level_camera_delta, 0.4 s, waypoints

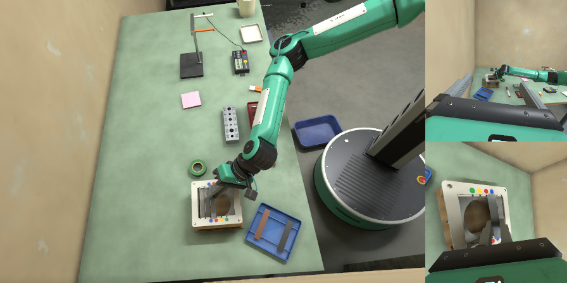R -68 772 233, -66 69 -30, -70 -71 -9, 17. L 475 485 158, -99 7 12, 13 6 99, 110. Camera 865, -8 88 47, 100 9 0

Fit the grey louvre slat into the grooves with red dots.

R502505498500499500483 L500500500500500500500
